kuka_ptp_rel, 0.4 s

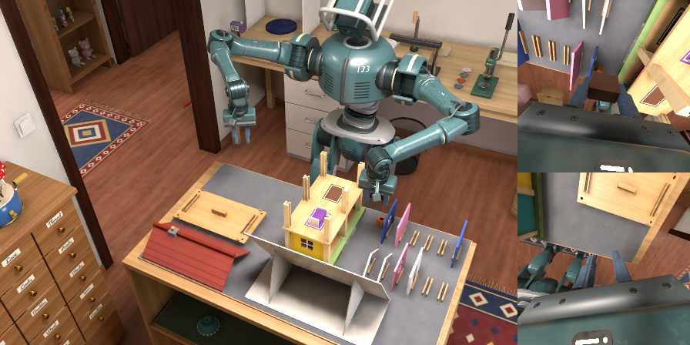R joints 121 52 -117 104 -73 84 17, 448 -259 286, 0 0 -100, 49 -87 0, 30. L joints 102 47 -110 91 -73 88 46, 461 255 208, -21 -2 -98, 8 -100 0, 47. Torso joints 488. Base. Camera 1702 602 1419, -64 -41 -65, -49 87 -6

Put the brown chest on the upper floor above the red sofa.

L: PTP_REL {A1 1.04, A2 -0.99, A3 1.23, A4 4.62, A5 -1.39, A6 2.82, A7 -9.93}
L: GRIP(39.3)
